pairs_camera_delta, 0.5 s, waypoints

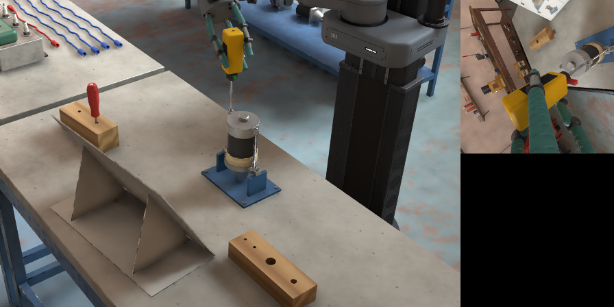R 23 -230 1713, 31 89 -32, -65 45 61, 59. Base. Camera 1953, 2 -82 -57

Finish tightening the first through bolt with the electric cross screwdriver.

position x=-1 y=+9 z=+7 rotation rx=+0.0 ry=+0.0 rz=+0.1 grip=-9
